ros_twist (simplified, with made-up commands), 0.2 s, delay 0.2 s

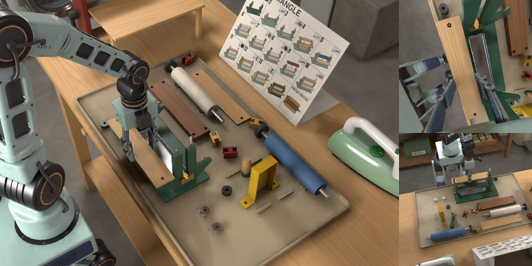R 323 71 121, 0 0 -100, 100 0 0, 55. Base. Camera -9 -695 1112, 37 55 -75, 83 -56 0

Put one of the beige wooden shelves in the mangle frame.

twist: {linear: {x: 0.000, y: 0.001, z: -0.024}, angular: {x: -0.01, y: 0.00, z: -0.02}}
gripper: {position: 0.045}
cmd_vel: {linear: {x: 0.000, y: 0.000}, angular: {z: 0.00}}
